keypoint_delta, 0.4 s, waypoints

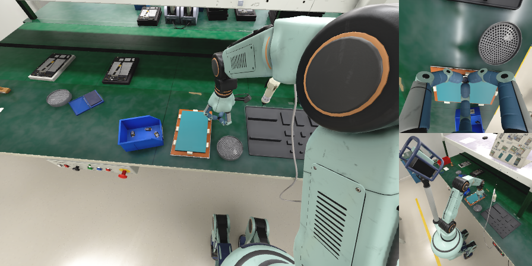R 80 540 405, 0 100 -1, -48 0 -88, 12, tips 0 -14 132, 12 6 132, -12 6 132. Base. Head 5 58. Camera 636, 0 85 53, 100 0 0

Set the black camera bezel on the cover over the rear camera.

R453547573488499495505499513t500502499i497497498m504497498 B500500500 E500499
